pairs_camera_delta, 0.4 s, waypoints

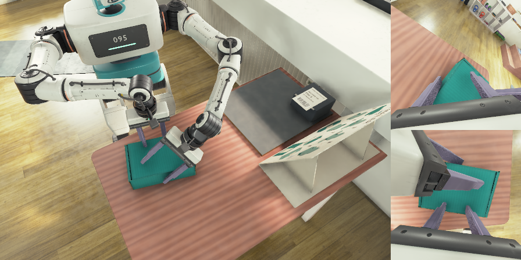R -146 38 954, 2 60 80, -96 22 -14, 60. L -133 134 898, -66 58 47, -71 -68 -16, 90. Base. Camera 1608, -3 -60 -80

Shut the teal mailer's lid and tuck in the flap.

R: position x=+1 y=+8 z=+7 rotation rx=+0.0 ry=+0.3 rz=+0.4 | L: position x=+60 y=-63 z=-54 rotation rx=+1.0 ry=+2.9 rz=-7.6 grip=-26 | base forward=+0 left=+0 turn_left=+0.0
